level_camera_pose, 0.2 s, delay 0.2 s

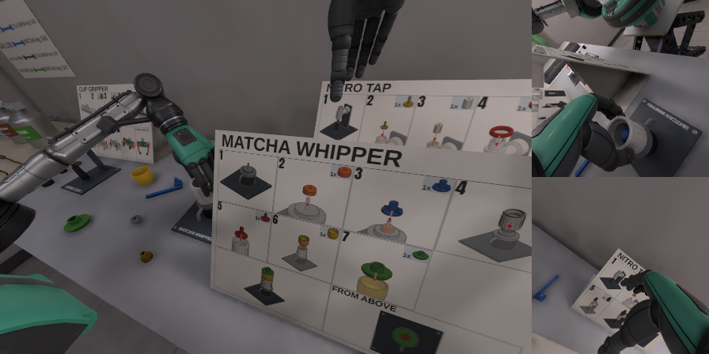R 107 72 302, 0 100 0, 36 0 93, 96, tips 15 -12 123, 21 106 124, 4 106 125, -13 107 122, -28 104 102. L -182 278 320, 1 100 1, -73 0 68, 47, tips 14 -15 124, 23 -77 126, 5 -77 125, -10 -43 56, -22 -42 51. Base. Head 22 27. Camera 1202, -6 64 77, 100 9 0
R527518326500600500536500593096t500500500i500500500m500500500r500500500l500500500 L455569330501600501427500568047t500500500i500500500m500500500r500500500l500500500 B500500500 E500500

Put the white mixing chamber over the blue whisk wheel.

L455570330500600501469499595032t503471494i498514498m501516496r500501501
